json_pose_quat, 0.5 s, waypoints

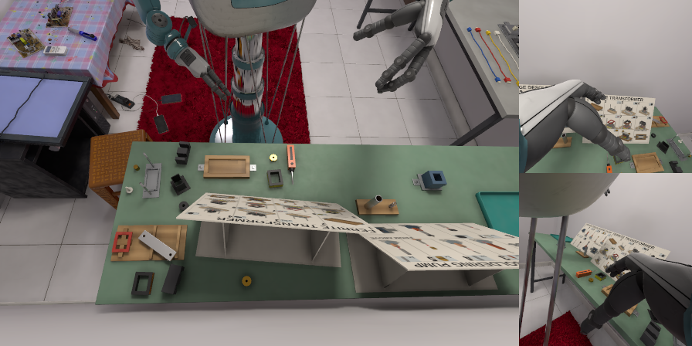R 189 -173 958, 26 49 -83, 94 8 34, 96, tips 15 -12 123, 21 106 124, 4 106 125. L 491 42 1248, -17 -72 -68, -98 17 6, 96, tips 15 12 123, 21 -106 124, 4 -106 125. Base. Camera 759 -307 1558, -37 21 -90, 38 92 6
{"right": {"position": [0.189, -0.173, 0.958], "rotation": [0.062, -0.616, -0.732, -0.285], "gripper": 0.096, "thumb": [0.015, -0.012, 0.123], "index": [0.021, 0.106, 0.124], "middle": [0.004, 0.106, 0.125]}, "left": {"position": [0.491, 0.042, 1.248], "rotation": [0.324, 0.598, -0.694, 0.237], "gripper": 0.096, "thumb": [0.015, 0.012, 0.123], "index": [0.021, -0.106, 0.124], "middle": [0.004, -0.106, 0.125]}, "base": [0.000, 0.000, 0.000]}

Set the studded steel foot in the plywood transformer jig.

{"right": {"position": [0.189, -0.174, 0.958]}, "base": [0.023, -0.066, -0.134]}
